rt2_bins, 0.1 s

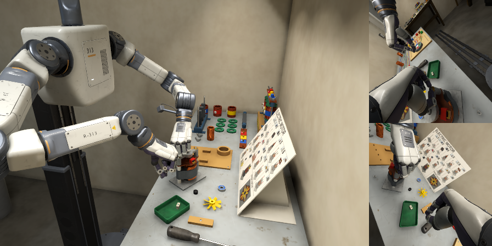R 441 -201 178, -2 -1 -100, 86 50 -2, 0, tips 13 38 123, 19 48 125, 7 44 68, -10 41 61, -21 40 55. L 440 -16 133, 7 1 -100, 0 100 1, 0, tips 18 -36 106, 19 -58 108, 7 -43 74, -10 -40 66, -22 -39 59. Base. Camera 668 -846 644, -22 89 -39, 97 24 -1

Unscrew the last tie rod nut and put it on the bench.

0 128 128 128 128 128 128 255 128 128 128 128 128 128 128 128 128 128 128 128 128 128 128 128 128 128 127 127 123 254 128 128 128 128 128 128 128 128 128 128 128 128 128 128 128 128 128 128
